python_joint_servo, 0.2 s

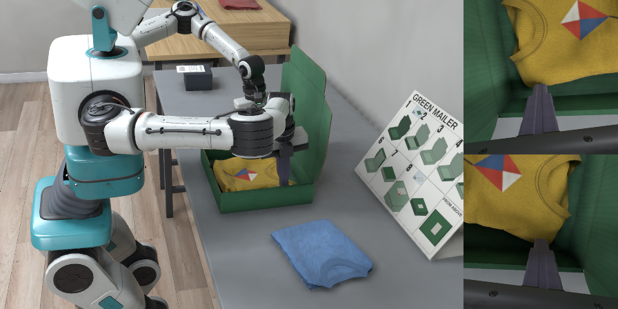R joints 100 33 -107 97 -89 69 -25, 513 -124 54, 16 8 -98, 99 -4 15, 0. L joints 105 26 -114 94 -84 64 -26, 519 95 56, 16 -9 -98, -99 0 -16, 0. Torso joints 306. Base. Camera 40 -1216 824, 24 83 -50, 96 -26 3
right.servo_j([1.744, 0.576, -1.868, 1.691, -1.555, 1.212, -0.430])
right.gripper.move(0.000)
left.servo_j([1.827, 0.462, -1.982, 1.634, -1.460, 1.122, -0.451])
left.gripper.move(0.000)
torso.move(0.306)
base.move(0.000, 0.000, 0.000)

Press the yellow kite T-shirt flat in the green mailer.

right.servo_j([1.734, 0.572, -1.871, 1.687, -1.564, 1.203, -0.428])
left.servo_j([1.815, 0.461, -1.986, 1.632, -1.469, 1.113, -0.459])
